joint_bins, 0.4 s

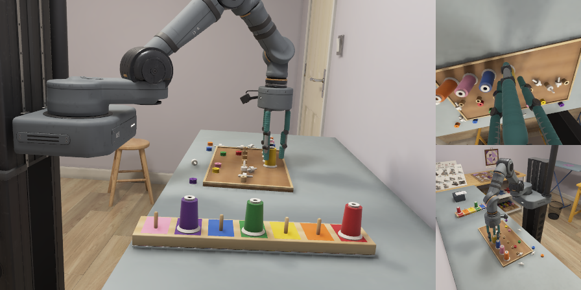R joints -25 -8 39 98 -13 50 -10, 534 278 48, 0 0 -100, 50 -87 0, 46. Torso joints 710. Base. Camera 431 -924 335, -5 97 -22, 100 6 5

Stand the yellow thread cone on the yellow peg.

128 128 128 128 128 128 128 54 128 128 128 128
